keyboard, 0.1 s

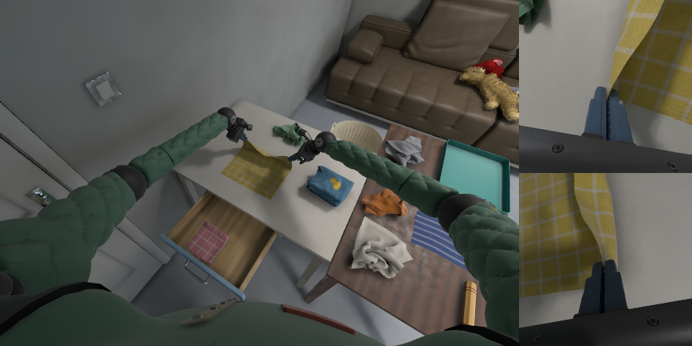R 152 846 703, -57 79 23, 50 10 86, 2. L -78 846 836, 33 90 27, -45 40 -80, 2. Base. Head 6 53. Camera 1688, 0 81 59, 100 0 0

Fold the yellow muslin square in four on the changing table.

R> a3 r3 s4 l1 x2 L> a3 r2 s4 z2
